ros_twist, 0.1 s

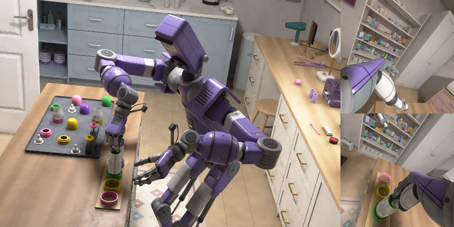R 447 63 153, 0 0 -100, 81 59 0, 6, tips 15 35 124, 24 54 125, 6 58 125, -10 43 56. L 512 380 257, 82 -40 -42, -44 -90 0, 80, tips 15 1 124, 24 -95 126, 6 -94 126, -10 -40 66. Base. Camera 1128 1507 1155, -48 -75 -46, -86 49 10

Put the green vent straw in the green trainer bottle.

right_twist: {linear: {x: 0.000, y: -0.001, z: 0.005}, angular: {x: -0.04, y: -0.02, z: 0.00}}
right_gripper: {position: 0.008}
right_thumb: {thumb_x: 0.000, thumb_y: -0.010, thumb_z: 0.001}
right_index: {index_x: 0.000, index_y: 0.000, index_z: 0.000}
right_middle: {middle_x: -0.003, middle_y: 0.009, middle_z: 0.001}
right_ring: {ring_x: 0.000, ring_y: 0.000, ring_z: 0.000}
left_twist: {linear: {x: 0.000, y: 0.000, z: 0.000}, angular: {x: 0.00, y: 0.00, z: 0.00}}
left_gripper: {position: 0.080}
left_thumb: {thumb_x: 0.000, thumb_y: 0.000, thumb_z: 0.000}
left_index: {index_x: 0.000, index_y: 0.000, index_z: 0.000}
left_middle: {middle_x: 0.000, middle_y: 0.000, middle_z: 0.000}
left_ring: {ring_x: 0.000, ring_y: 0.000, ring_z: 0.000}
cmd_vel: {linear: {x: 0.000, y: 0.000}, angular: {z: 0.00}}
